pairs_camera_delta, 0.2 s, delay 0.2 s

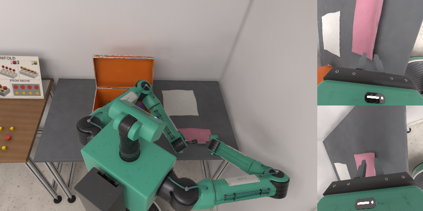R 343 241 1507, 12 6 99, -3 100 -6, 25. L 136 234 1494, 12 8 99, -3 100 -8, 23. Base. Camera 1329, 8 -64 -77

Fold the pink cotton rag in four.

R: position x=+26 y=-15 z=-33 rotation rx=-7.8 ry=-1.3 rz=-0.3 grip=+7 | L: position x=+12 y=-8 z=-20 rotation rx=-4.0 ry=-2.9 rz=-7.9 grip=+11 | base forward=+0 left=+0 turn_left=+0.0
